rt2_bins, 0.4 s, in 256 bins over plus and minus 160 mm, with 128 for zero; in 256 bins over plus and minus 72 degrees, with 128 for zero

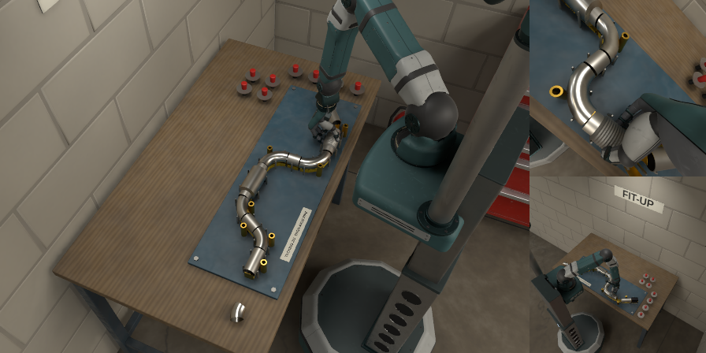R 374 -175 911, -59 -11 -80, 79 14 -60, 26, tips 14 18 124, 15 73 125, 6 45 63. Base. Camera -70 853 2162, 34 -49 -80, -82 -57 0

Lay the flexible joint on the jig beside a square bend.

0 128 126 124 128 128 128 224 128 128 128 128 128 128 128 128 128 128 128 128
